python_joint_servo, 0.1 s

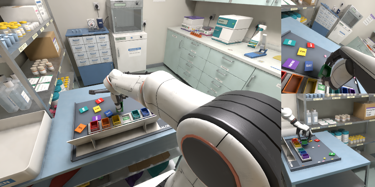R joints -11 -7 122 -38 38 34, 572 63 99, 1 0 -100, 97 -24 1, 47, tips 21 32 176, 34 101 178, 9 101 178, -14 61 79, -31 59 72. Torso joints 395. Base. Camera 21 127 632, 72 -27 -64, -34 -94 0
arm.servo_j([-0.195, -0.123, 2.138, -0.661, 0.668, 0.599])
arm.gripper.move(0.047)
arm.move_thumb(0.021, 0.032, 0.176)
arm.move_index(0.034, 0.101, 0.178)
arm.move_middle(0.009, 0.101, 0.178)
arm.move_ring(-0.014, 0.061, 0.079)
arm.move_little(-0.031, 0.059, 0.072)
torso.move(0.395)
base.move(0.000, 0.000, 0.000)

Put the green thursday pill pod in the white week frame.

arm.servo_j([-0.124, -0.229, 2.227, -0.434, 0.614, 0.269])
arm.gripper.move(0.033)
arm.move_thumb(0.023, 0.043, 0.175)
arm.move_index(0.033, 0.095, 0.177)
arm.move_middle(0.009, 0.095, 0.176)
arm.move_ring(-0.015, 0.060, 0.080)
arm.move_little(-0.030, 0.059, 0.072)
